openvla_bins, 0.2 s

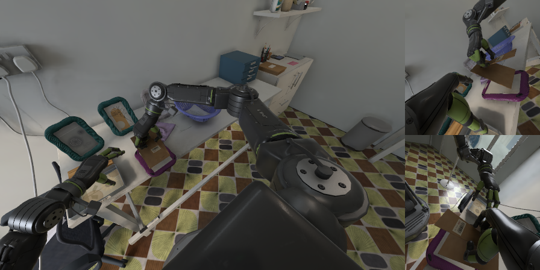R -217 42 571, 1 72 69, -72 49 -49, 20, tips 16 22 107, 17 69 108, 6 45 62, -10 43 56, -22 42 51. L -328 123 515, 6 22 97, -10 97 -22, 96, tips 15 12 123, 24 -106 124, 6 -106 125, -10 -40 66, -21 -39 60. Base. Camera 577, 0 -68 -73

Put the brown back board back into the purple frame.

128 128 128 128 128 128 14 128 128 128 128 128 128 128 128 128 128 128 128 128 128 128 128 128 128 128 128 128 237 162 99 124 129 114 121 128 115 125 127 125 143 128 128 135 128 128 128
